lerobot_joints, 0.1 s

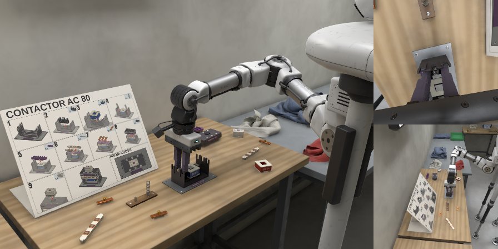R joints 13 106 -91 115 -77 82 -4, 558 318 923, 3 2 -100, 96 27 3, 21. Torso joints 603. Base. Camera -334 789 1465, 82 -44 -37, -47 -88 2
{"j1.pos": 13.3, "j2.pos": 106.0, "j3.pos": -90.5, "j4.pos": 114.9, "j5.pos": -77.3, "j6.pos": 81.9, "j7.pos": -4.5, "grip.pos": 19, "t1.pos": 602.9, "forward.pos": 0.0, "left.pos": 0.0, "turn_left.pos": 0.0}

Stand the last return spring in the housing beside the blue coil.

{"j1.pos": 12.4, "j2.pos": 107.6, "j3.pos": -88.2, "j4.pos": 113.2, "j5.pos": -74.8, "j6.pos": 83.8, "j7.pos": -4.9, "grip.pos": 19, "t1.pos": 603.0, "forward.pos": -0.1, "left.pos": 0.0, "turn_left.pos": 0.0}
